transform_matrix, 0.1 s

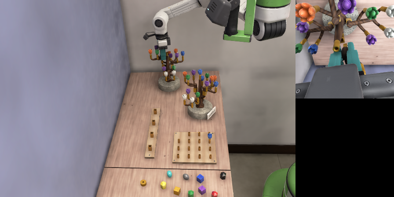R 887 -198 214, 0 0 -100, -46 89 0, 14. Base. Camera 246 1300 1149, 37 -71 -60, -92 -39 -10
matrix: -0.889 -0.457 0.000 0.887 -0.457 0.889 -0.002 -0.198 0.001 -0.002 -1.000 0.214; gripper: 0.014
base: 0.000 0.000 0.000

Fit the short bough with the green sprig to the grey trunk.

matrix: -0.890 -0.457 0.001 0.888 -0.457 0.890 -0.001 -0.200 -0.001 -0.002 -1.000 0.211; gripper: 0.000
